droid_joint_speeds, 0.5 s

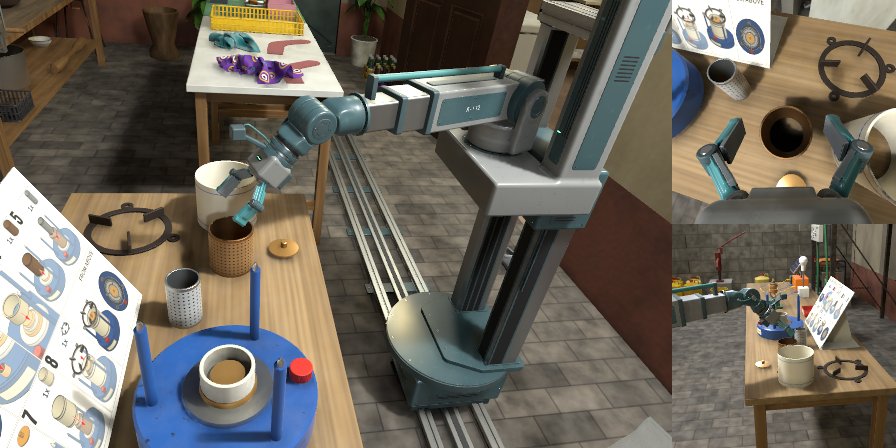R joints -24 92 57 61 -8 -47 -169, 731 285 138, 68 20 -71, 28 -96 0, 96. Torso joints 593. Camera 723 1082 637, -21 -81 -55, -98 18 10

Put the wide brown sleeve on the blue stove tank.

[0.00, -0.02, 0.000, 0.000, 0.00, 0.02, 0.00, 0.00, 0.000]
